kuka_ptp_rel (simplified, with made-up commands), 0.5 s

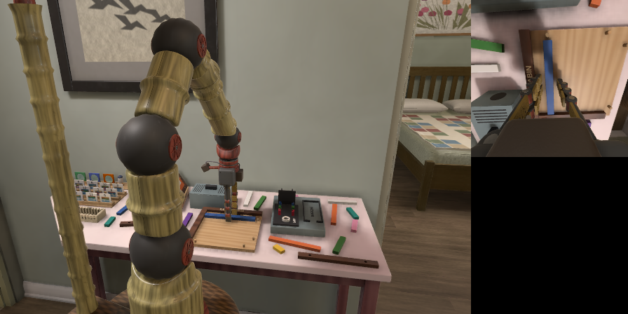R joints -9 -2 32 107 0 42 84, 478 68 35, -1 0 -100, -97 -26 1, 33. Torso joints 26. Base. Camera -419 -391 596, 85 41 -33, 43 -90 -1

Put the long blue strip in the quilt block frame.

PTP_REL {A1 1.40, A2 -8.50, A3 3.10, A4 7.55, A5 4.24, A6 -14.38, A7 -4.96}
GRIP(33.2)
